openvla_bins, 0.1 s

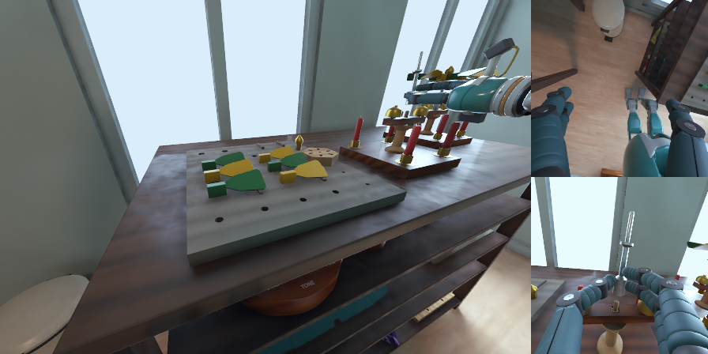R 359 -197 422, -27 -43 86, 95 -28 16, 8, tips 0 -13 145, 12 12 144, -12 13 147. L -413 -148 13, 0 91 42, 82 -24 52, 126, tips 0 75 145, 12 -74 147, -12 -74 147. Base. Head -35 25. Camera 169, 0 -91 -42

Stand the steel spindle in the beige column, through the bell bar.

128 129 128 130 127 128 0 128 128 128 128 128 128 128 128 128 128 128 128 128 128 128 255 128 128 128 128 128 128 128 128 128 128 128 128 128 128
